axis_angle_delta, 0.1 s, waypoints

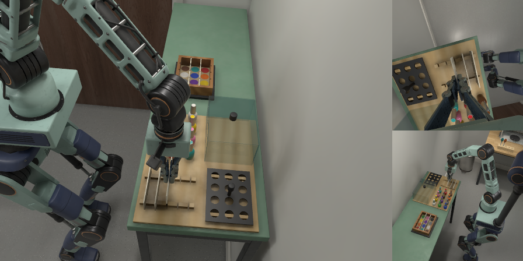R 440 -199 88, 1 0 -100, -100 1 -1, 2. Camera 482 -634 779, 2 65 -76, 100 5 7

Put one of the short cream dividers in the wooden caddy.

position: -0.1 0.9 2.2; rotation: 0.34 0.94 -0.10 0.6; gripper: 0.0
